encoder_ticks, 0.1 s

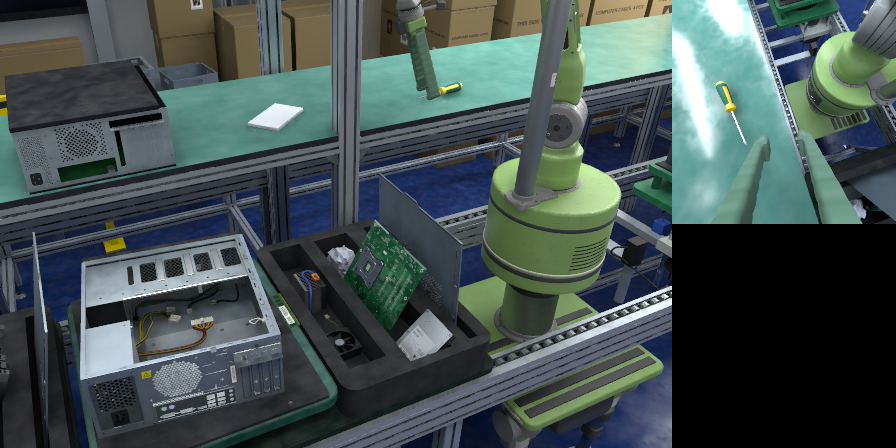R joints -39 6 104 -11 83 -39, 409 196 1216, -6 -29 -95, -98 17 1, 56. Torso joints 23. Camera -1045 1199 1846, 76 -37 -53, -44 -90 0
1605,2121,3231,1924,2996,1608,56,23

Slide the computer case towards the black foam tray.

1580,2097,3257,2006,2972,1685,56,23
